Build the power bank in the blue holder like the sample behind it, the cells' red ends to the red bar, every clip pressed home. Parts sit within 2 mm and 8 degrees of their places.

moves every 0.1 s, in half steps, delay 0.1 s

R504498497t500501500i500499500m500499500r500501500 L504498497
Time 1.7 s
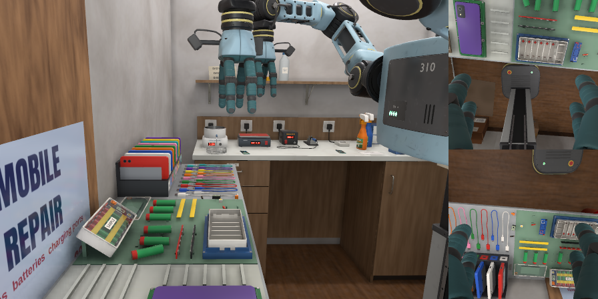C512 R527506482500600500512500401112t519434631i519566631m481566631r481434631e592451522 L506511407500600500488500599112t519566631i519434631m481434631r481566631e552468347

Rt500512500i500488500m500488500r500512500 L507500491
L511500478
Rt500511500i500489500m500489500r500511500 L518500457
Rt500511499i500490499m500490499r500510499 L529498431
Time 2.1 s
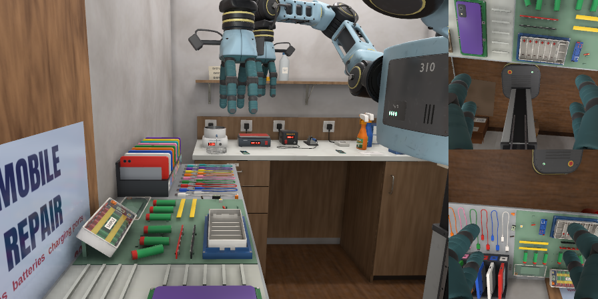C512 R527506482500600500512500401092t519446631i519555632m481555632r481445632e592451522 L507511405500600500488500599112t519566631i519434631m481434631r481566631e553468344

Rt500511500i500490500m500490500r500510500 L538498410
Rt500511500i500489500m500489500r500511500 L542498397
Rt500512500i500489500m500489500r500511500 L544498393
Rt500512500i500489500m500489500r500511500 L546498393
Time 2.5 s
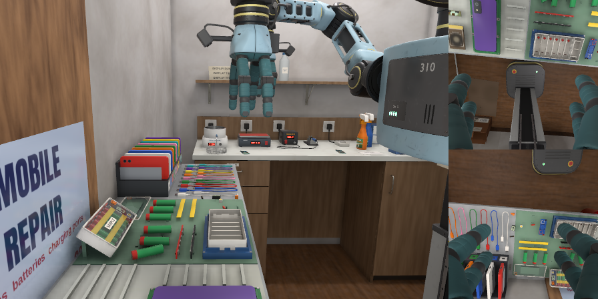C512 R527506482500600500512500401067t519460631i519543631m481543631r481457631e592451522 L513511389500600500488500599112t519566631i519434631m481434631r481566631e557468328

Rt500512500i500489500m500489500r500511500 L546498393
R502500500t500512500i500489500m500489500r500511500 L546500393
Rt500512500i500488500m500488500r500512500 L546500393e561512417
Rt500512500i500488500m500488500r500512500 L545498391
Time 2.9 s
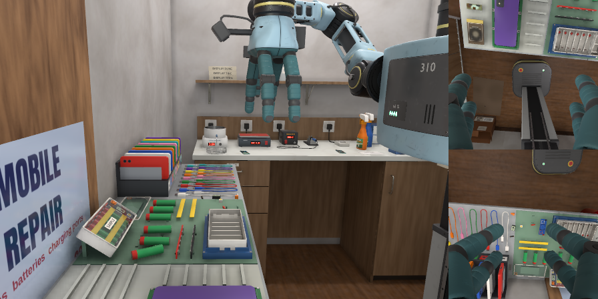C512 R527506482500600500512500401039t519475631i519530632m481530632r481470632e592451522 L519511372499600500488500599112t519566631i519434631m481434631r481566631e566470312

Rt500511500i500487500m500487500r500513500 L545498391
Rt500506500i500487500m500487500r500513500 L545498391
Rt500504500i500494500m500494500r500506500 L546500395
Ri500498499m500498499r500502499 L544500399
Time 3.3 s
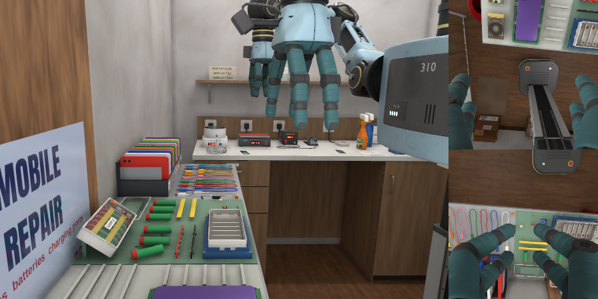C512 R527506482500600500512500401017t519484631i519518632m481518632r481482632e592451522 L526511356500600500488500599112t519566631i519434631m481434631r481566631e575473303

Rt500507497i500491496m500491496r500509496 L538500414
Rt500501500i500497500m500497500r500503500 L529498433
L518498457
hold
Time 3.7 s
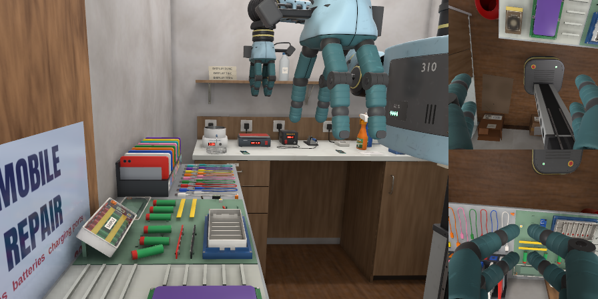C512 R527506481500600500512500401008t519488630i519513630m481513630r481487630e592451522 L531511342500600500488500599112t519566631i519434631m481434631r481566631e585478294

hold
hold
hold
hold
hold
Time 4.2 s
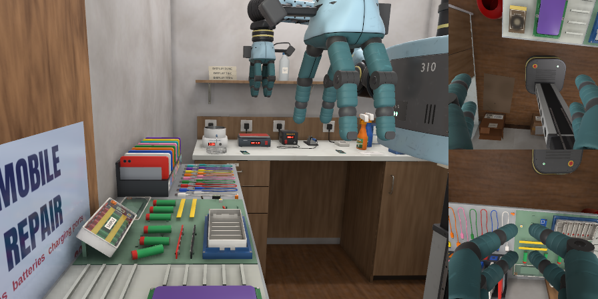C512 R527506482500600500512500401011t519486631i519514631m481514631r481486631e592451522 L532511341500600500488500599112t519566631i519434631m481434631r481566631e587479293

hold
R504498499 L504498499
hold
R506498501
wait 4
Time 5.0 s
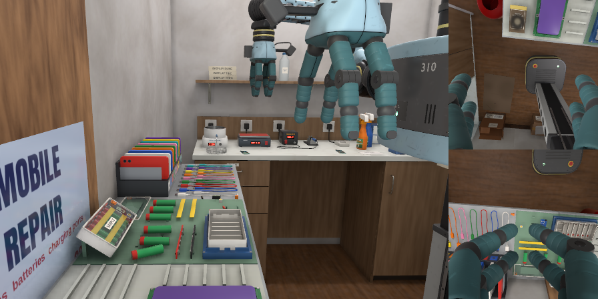C512 R527506482500600500512500401011t519486631i519514631m481514631r481486631e593451522 L532511341500600500488500599112t519566631i519434631m481434631r481566631e587479293

hold
R503500504496500501500
R505504509490498501500e510512513
R508510515482496501500e517524522
R510516517476492501500e524536531
R514522516468488502500e528552541
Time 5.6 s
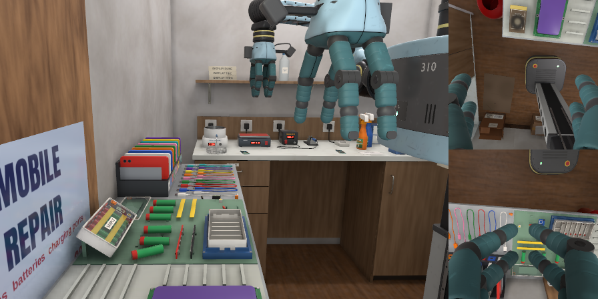C512 R527507483500600495513495401011t519486631i519514631m481514631r481486631e594453524 L532511340500600500488500599112t519566631i519434631m481434631r481566631e587479293

R516530510458482504500e529568546
R516536496450476507500e525582549
R513542478445466508500e515594548
R512544454439458513500e500610546
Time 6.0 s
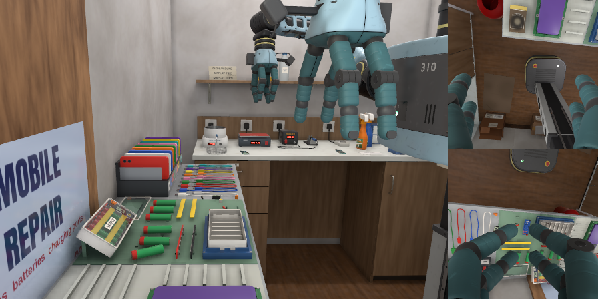C512 R530512484499595469524471407011t519486631i519514631m481514631r481486631e600468533 L532510341500600500488500599112t519566631i519434631m481434631r481566631e587479293

R514544425437448515500e479616539
R512544399436438519500e456622530
R506556386447428524500e424622519
R489588389467420527500
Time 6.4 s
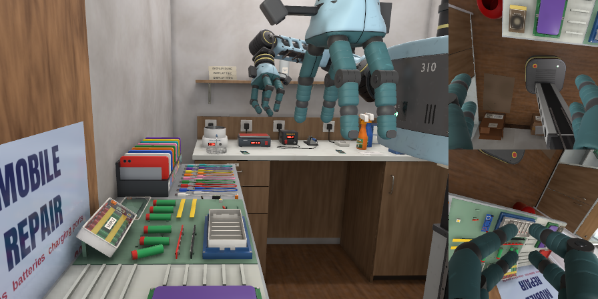C512 R531519471505578438552445435011t519486631i519514631m481514631r481486631e595487539 L532510341500600500488500599112t519566631i519434631m481434631r481566631e587479293

R466620400494418529500e357610473 Le500500500
R449634406514426528500e341594447
R438620402526438527500e340576423
R436598392532450524500e345554404
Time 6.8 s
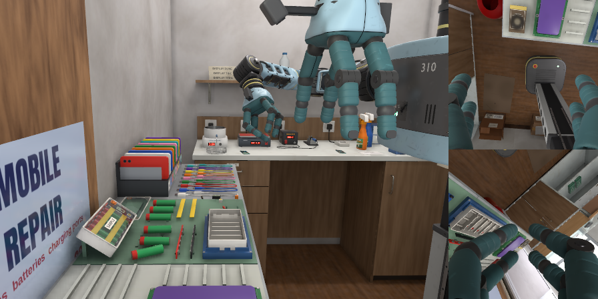C512 R527535456521575438580450466011t519486631i519514631m481514631r481486631e577501535 L532510341500600500488500599112t519566631i519434631m481434631r481566631e587479293

R440576385536460523500e355536387
R445562382538464525500e370520377
R450550388540468527500e387504372
R457540395540470529500e405492372
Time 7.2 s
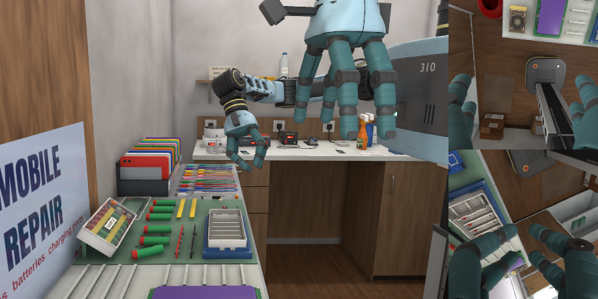C512 R516550438525588459592465483011t519486631i519514631m481514631r481486631e552509519 L532510341500600500488500599112t519566631i519434631m481434631r481566631e587479293

R462530404539474531500e424486375
R468522416535476533500e442480385
R474514429531480532500e458478401
R478508443526484529500
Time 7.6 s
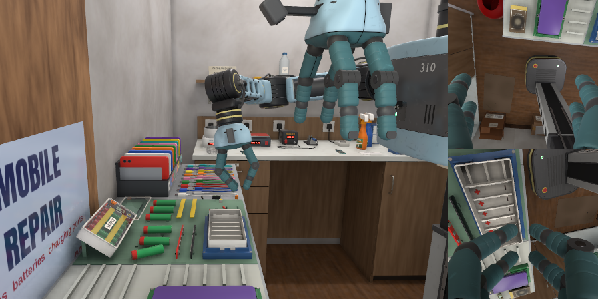C512 R509556422516597484598483494011t519486631i519514631m481514631r481486631e538507498 L532511340500600500488500599112t519566631i519434631m481434631r481566631e587479293

R484504456521490523500
R488500469515494518500
R494500483510496513500
hold
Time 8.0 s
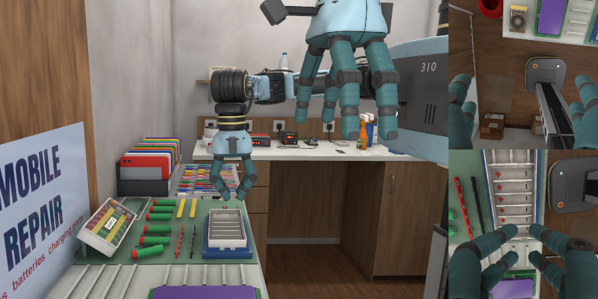C512 R505557413503600498600497501011t519486631i519514631m481514631r481486631e533504485 L532511340500600500488500599112t519566631i519434631m481434631r481566631e587478293

hold
hold
hold
hold
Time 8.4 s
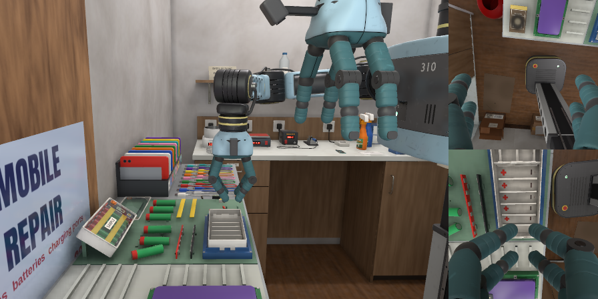C512 R505557412500600500600500502011t519486631i519514631m481514631r481486631e533503484 L532511340500600500488500599112t519566631i519434631m481434631r481566631e587479293

hold
R501500504
hold
hold
R502498502
R502498502
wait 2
B505499500
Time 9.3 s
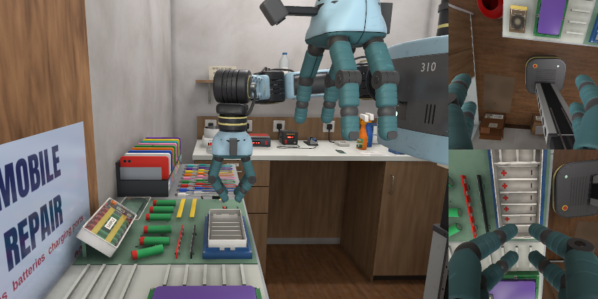C512 R505557412500600500600500502011t519486631i519514631m481514631r481486631e533503484 L532511340500600500488500599112t519566631i519434631m481434631r481566631e587479293

B515497500
B528495500
B538493500
B543491500
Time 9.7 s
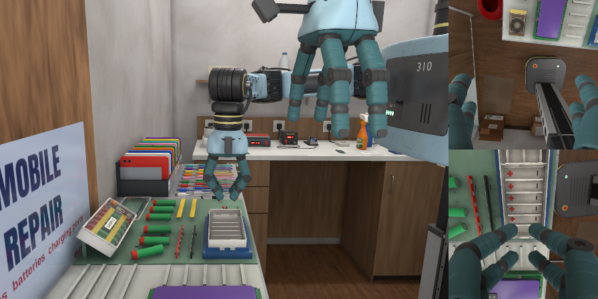C512 R498557413499600500600501502011t519486631i519514631m481514631r481486631e523503484 L526510341500600500488500599112t519566631i519434631m481434631r481566631e577478294

B543491500
B537493500
B527495500
B514497500
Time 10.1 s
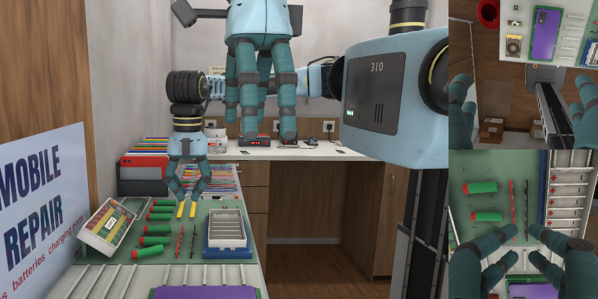C512 R480558414501600500600499502011t519486631i519514631m481514631r481486631e510503485 L507511342501600500488500599112t519566631i519434631m481434631r481566631e564479295

hold
hold
hold
hold
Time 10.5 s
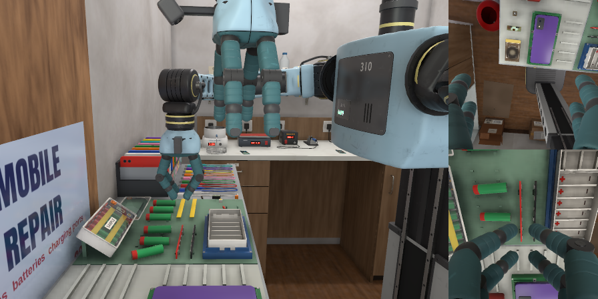C512 R479557415500600500600500502011t519486631i519514631m481514631r481486631e506503486 L506510342500600500488500599112t519566631i519434631m481434631r481566631e561479295

hold
hold
hold
hold
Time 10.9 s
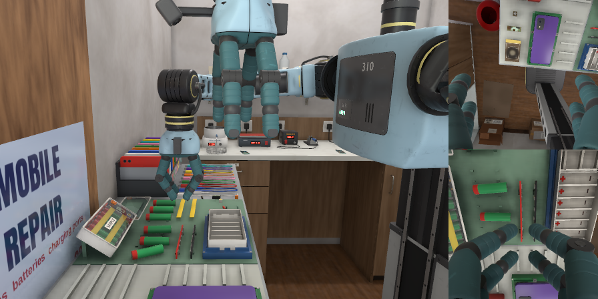C512 R477558415500600500600500502011t519486631i519514631m481514631r481486631e506503486 L505511342500600500488500599112t519566631i519434631m481434631r481566631e560479295

hold
hold
hold
R500510502
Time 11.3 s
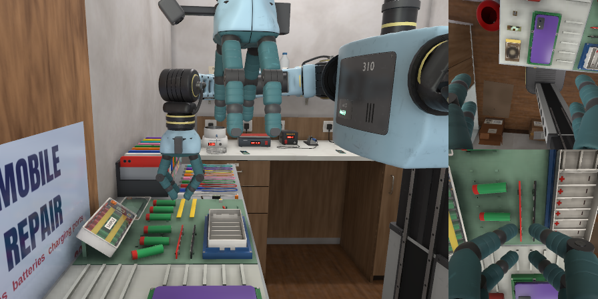C512 R478557415500600500600500502011t519486631i519514631m481514631r481486631e506503486 L505510342500600500488500599112t519566631i519434631m481434631r481566631e561479295

R500520502
R500544502
R498566502
R496590503
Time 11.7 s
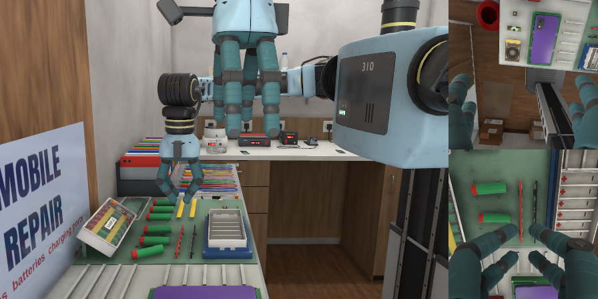C512 R478560415500600501600500502011t519486631i519514631m481514631r481486631e506505486 L505511342500600500488500599112t519566631i519434631m481434631r481566631e561479295

R496600503
R497596505
R499580504498500500500
R500558502
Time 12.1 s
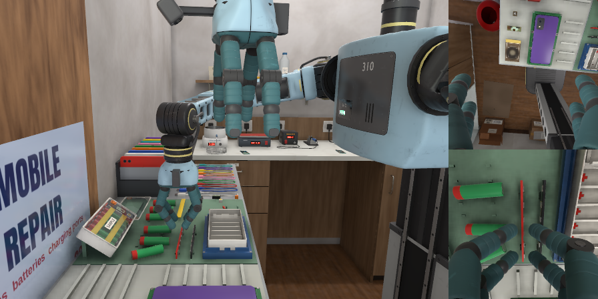C512 R477576415500600501600500502011t519486631i519514631m481514631r481486631e507511484 L505511342500600500488500599112t519566631i519434631m481434631r481566631e561479295

R500538502
R502520502
hold
hold
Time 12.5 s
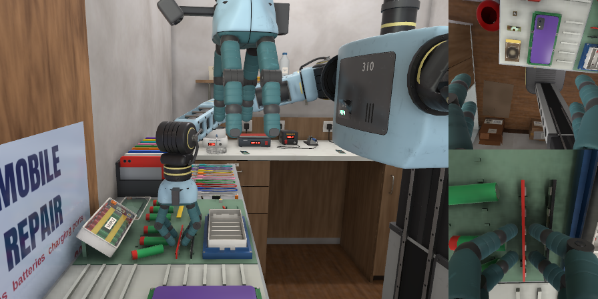C512 R476584415501600500600499502011t519486631i519514631m481514631r481486631e508515483 L505511342500600500488500599112t519566631i519434631m481434631r481566631e561479295

hold
Rt500506500i500494500m500494500r500506500
hold
Rt500506500i500494500m500494500r500506500
Rt500506500i500494500m500494500r500506500
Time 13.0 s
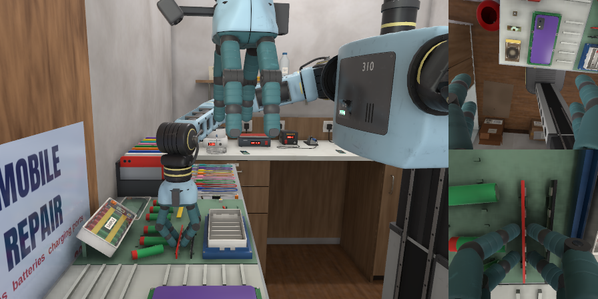C512 R476584415500600500600500502004t519490631i519510632m481510632r481490632e508515483 L505511342500600500488500599112t519566631i519434631m481434631r481566631e561479295

Rt500503498i500494497m500495498r500505498
R502500502t500507496i500488494m500489495r500510495
Rt500510494i500482490m500484491r500516491
hold
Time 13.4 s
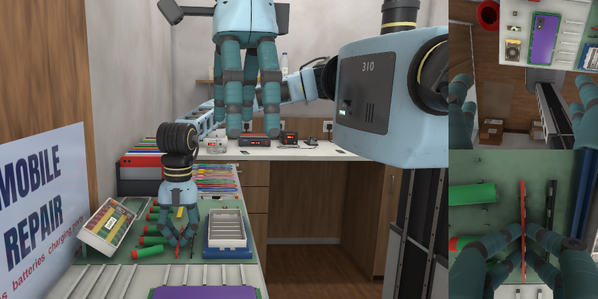C512 R476584415500600500600500502001t519492631i519509632m481508632r481492632e508515483 L505511342500600500488500599112t519566631i519434631m481434631r481566631e561479295

hold
R502490502
R502478502
R508454503
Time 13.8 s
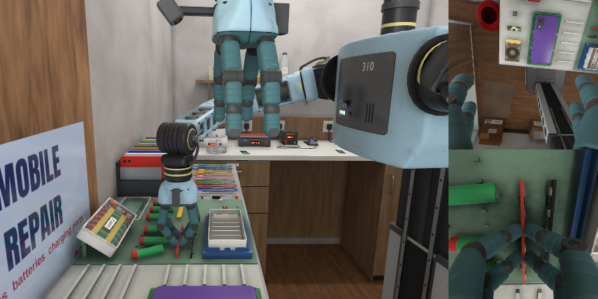C512 R476583415500600500600500502000t519493631i519508631m481507631r481493631e508515484 L505511342500600500488500599112t519566631i519434631m481434631r481566631e561479295

R519438505
R546434512500500502500
R571442518
R586464520500498502500
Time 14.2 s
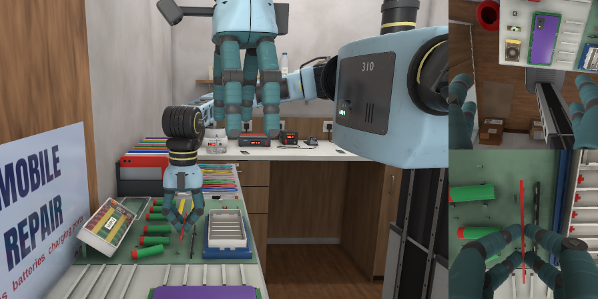C512 R482573416499600500600501502000t519493631i519508631m481507631r481493631e508511488 L505511342500600500488500599112t519566631i519434631m481434631r481566631e561479295

R586486520500498502500
R563506515
R540518511
hold
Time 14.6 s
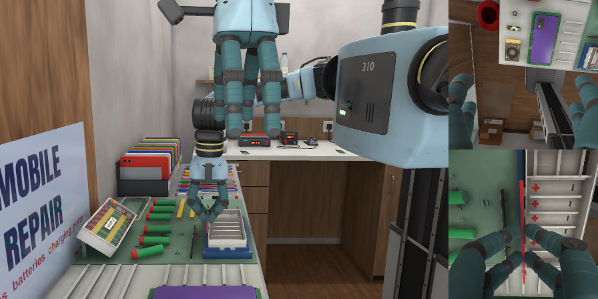C512 R493572418498600500600502503000t519493631i519508631m481507631r481493631e509510493 L505510343500600500488500599112t519566631i519434631m481434631r481566631e561479295

R508510503
hold
R502500502
hold
hold
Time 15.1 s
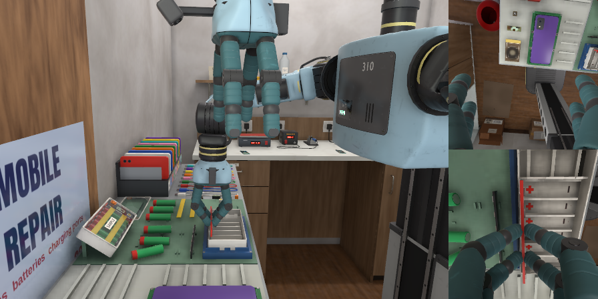C512 R494574419498600500600502503000t519493631i519508631m481507631r481493631e509511493 L505511342500600500488500599112t519566631i519434631m481434631r481566631e561479295

R502502502499500504500
R502506502499502506500
R504510501499502508500
R504510501499502510500
R502510502
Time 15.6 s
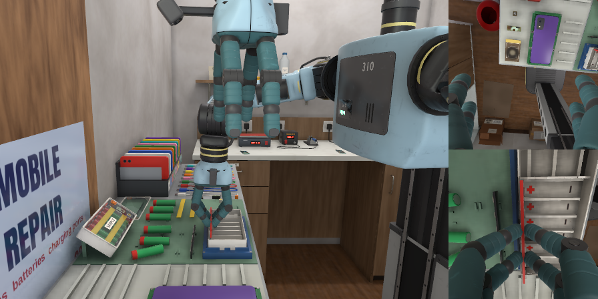C512 R494575418496600500600504502000t519493631i519508631m481507631r481493631e509512494 L505511342500600500488500599112t519566631i519434631m481434631r481566631e561479295

R498508502
hold
R498502502t500507497i500488494m500489495r500511495
Rt500502499i500496498m500496498r500504498
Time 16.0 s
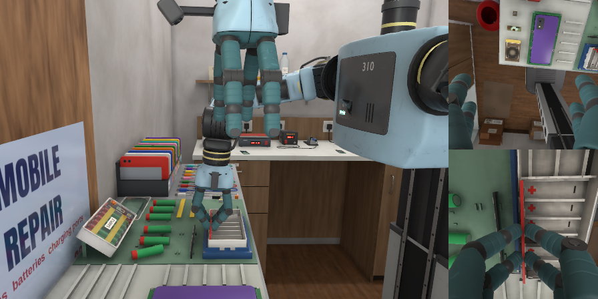C512 R494576419493600500600507502000t519493631i519508631m481507631r481493631e510512494 L505511342500600500488500599112t519566631i519434631m481434631r481566631e561479295

Rt500499500i500501500m500501500r500499500
Rt500497500i500503500m500503500r500497500
Rt500495500i500505500m500505500r500495500
Rt500494500m500506500r500494500
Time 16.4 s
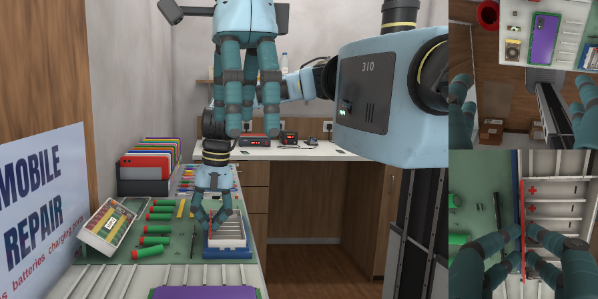C512 R493577419492600500600508502006t519489631i519511631m481510631r481490631e510512494 L505511342500600500488500599112t519566631i519434631m481434631r481566631e561479295

Rt500496500m500504500r500496500
Rt500499500
hold
hold
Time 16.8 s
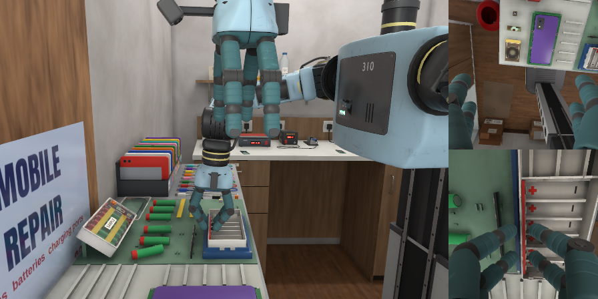C512 R493577419492600500600508502012t519486631i519514631m481514631r481486631e510512494 L505511342500600500488500599112t519566631i519434631m481434631r481566631e561479295

hold
hold
hold
hold
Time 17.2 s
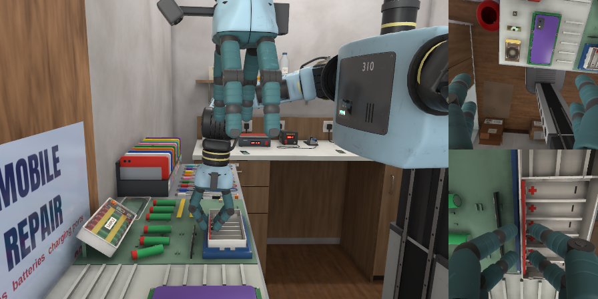C512 R493577419492600500600508502012t519486631i519514631m481514631r481486631e510512494 L505511342500600500488500599112t519566631i519434631m481434631r481566631e561479295

R498488500500500498500
R494478499501500492500
R479478497501500480500
R465484493502500467500
R454492490502500457500
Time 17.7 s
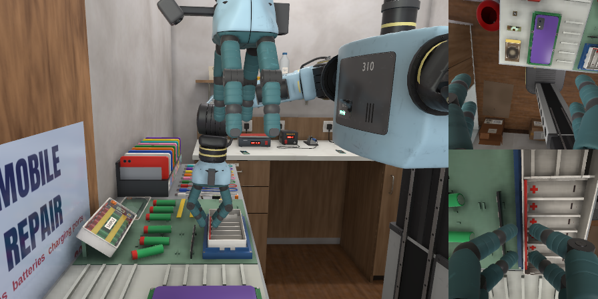C512 R492574418497600500600503502012t519486631i519514631m481514631r481486631e509511493 L505511342500600500488500599112t519566631i519434631m481434631r481566631e561478295

R452498489500500456500
R464508491499500464500
R477518495499500476500
R490516499
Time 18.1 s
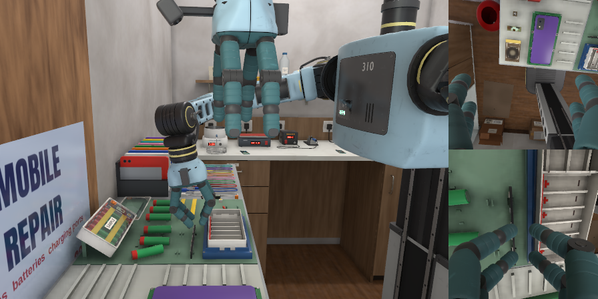C512 R485574416521598501598479502012t519486631i519514631m481514631r481486631e507512485 L505511342500600500488500599112t519566631i519434631m481434631r481566631e561478295

hold
hold
R502500502
hold
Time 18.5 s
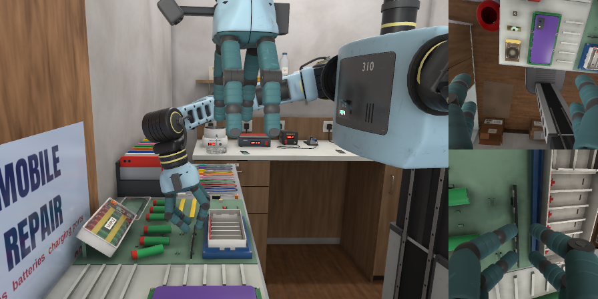C512 R484576416526597500597474502012t519486631i519514631m481514631r481486631e507514482 L505511342500600500488500599112t519566631i519434631m481434631r481566631e561479295

hold
R502508502500500502500
R502516502501500504500
R502532502499500508500
R502540502499500510500
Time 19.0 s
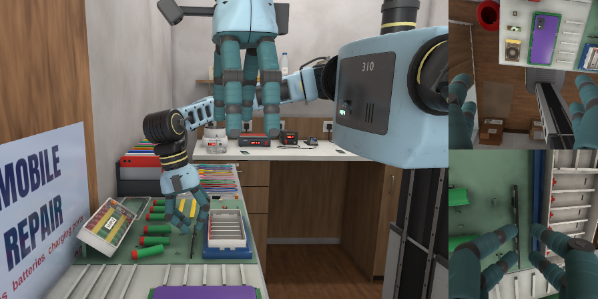C512 R484577416525597501597475502012t519486631i519514631m481514631r481486631e507514482 L505511342500600500488500599112t519566631i519434631m481434631r481566631e561479295

R503540504
R502530502
R502516502
hold
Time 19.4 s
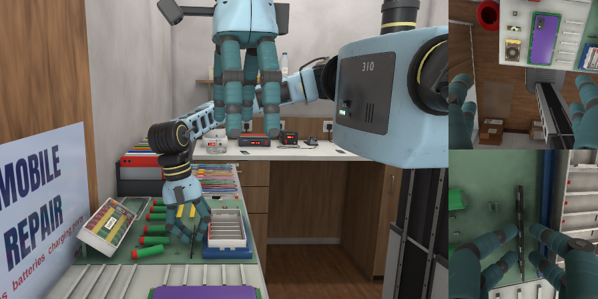C512 R484583416521598501598479502012t519486631i519514631m481514631r481486631e508516482 L505511342500600500488500599112t519566631i519434631m481434631r481566631e561479295

R502502502
hold
Rt500504500i500494500m500495500r500505500
hold
Rt500505500i500494500m500495500r500505500
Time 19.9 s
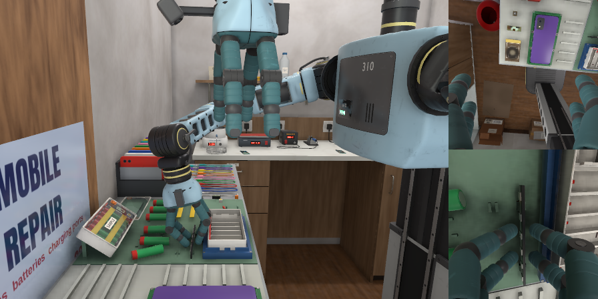C512 R483584416521598501598479502010t519487631i519514631m481513631r481487631e508517482 L505511342500600500488500599112t519566631i519434631m481434631r481566631e561479295

Rt500505500i500494500m500495500r500505500
Rt500505500i500495500m500495500r500505500
Rt500502499i500495498m500496498r500504498
Rt500505497i500490494m500490495r500510495
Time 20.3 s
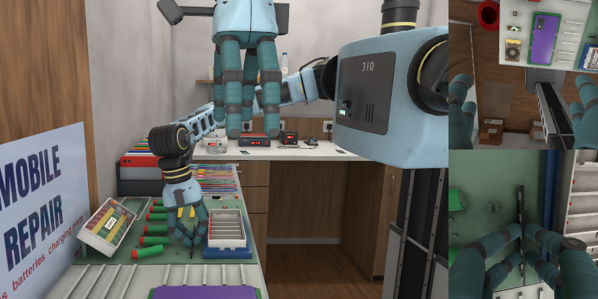C512 R483584416521598501598479502000t519492632i519508632m481509632r481491632e508517482 L505511342500600500488500599112t519566631i519434631m481434631r481566631e561479295

Rt500509495i500484491m500485492r500515492
Rt500510495i500484491m500485492r500516492
Ri500485492
hold
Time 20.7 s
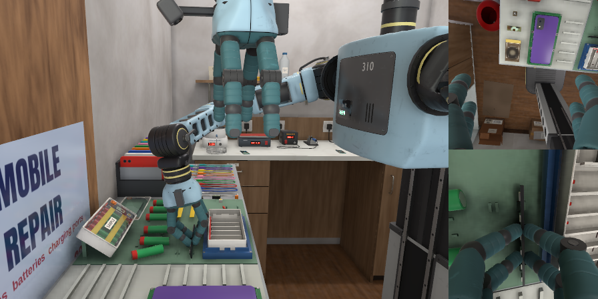C512 R483584416521598501598479502000t519492630i519507631m481507630r481492631e508517482 L505511342500600500488500599112t519566631i519434631m481434631r481566631e561479295

hold
R502486502
R505468503
R519442505
R540424509500500502500
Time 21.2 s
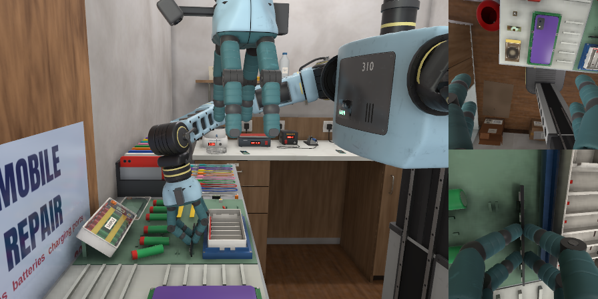C512 R484583416521598501598479502000t519492630i519507631m481507630r481492631e508516483 L505511342500600500488500599112t519566631i519434631m481434631r481566631e561479295

R577432514499498504500
R605452518499498506500
R624476521499498506500
R622492521501500504500e512498543
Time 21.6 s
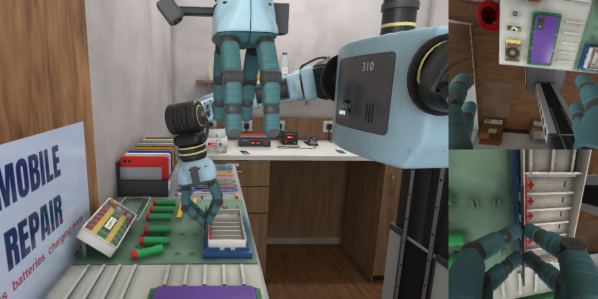C512 R493572417518598500598482503000t519492630i519507631m481507630r481492631e508512490 L505511342500600500488500599112t519566631i519434631m481434631r481566631e561479295

R593510515500500502500
R558520510
R529520504
hold
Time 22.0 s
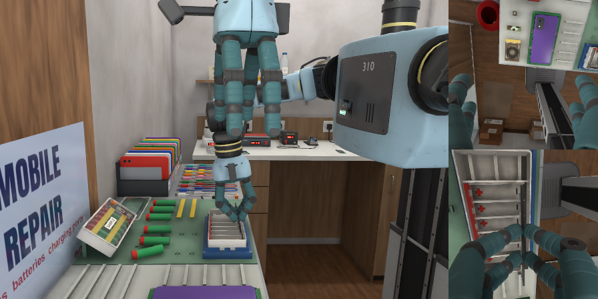C512 R510573420515599500599485503000t519492630i519507631m481507630r481492631e510513496 L505510342500600500488500599112t519566631i519434631m481434631r481566631e560479295

hold
hold
hold
R502504502
R500508502
